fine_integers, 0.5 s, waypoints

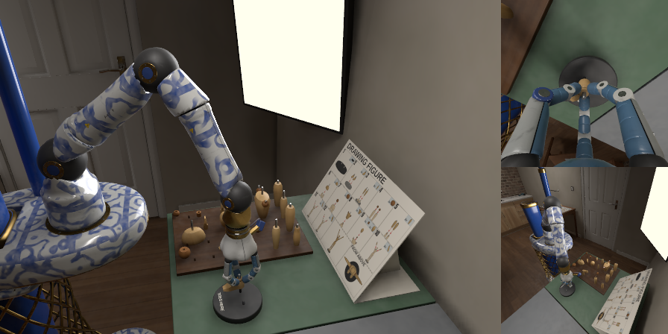R 452 -181 73, 0 0 -100, 17 -99 0, 11, tips 0 -14 146, 12 7 146, -12 7 145. Base. Camera 332 -933 828, 18 85 -49, 98 -21 -2
45250,-18058,7254,31305,2621,-48,1148,0,-1436,14557,1178,672,14552,-1159,654,14527,0,0,0

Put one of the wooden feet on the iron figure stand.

45271,-18069,6102,31303,2617,-37,0,0,-840,14359,483,64,14152,-343,358,14217,1,-8,0
